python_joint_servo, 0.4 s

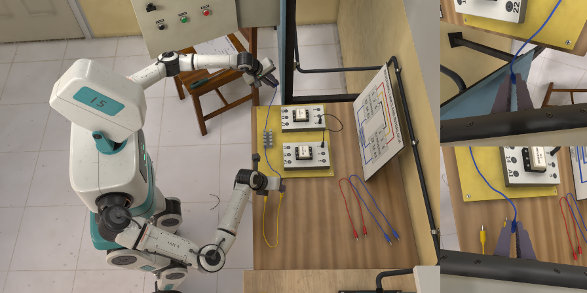R joints 63 26 -74 90 -134 69 -3, 597 -54 66, 48 20 -85, 82 -43 36, 11. L joints 61 46 -58 64 -129 64 -64, 676 447 72, 48 17 -86, -86 -12 -50, 11. Torso joints 360. Base. Camera 424 -863 1708, -1 54 -84, 98 -14 -11
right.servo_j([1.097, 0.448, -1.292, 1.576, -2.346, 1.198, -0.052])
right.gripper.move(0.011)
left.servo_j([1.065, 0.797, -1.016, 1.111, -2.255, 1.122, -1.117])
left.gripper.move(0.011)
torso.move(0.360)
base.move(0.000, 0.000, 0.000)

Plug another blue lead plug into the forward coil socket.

right.servo_j([0.996, 0.459, -1.184, 1.533, -2.349, 0.886, -0.015])
right.gripper.move(0.000)
left.servo_j([0.969, 0.825, -0.844, 1.141, -1.999, 0.988, -0.983])
left.gripper.move(0.000)
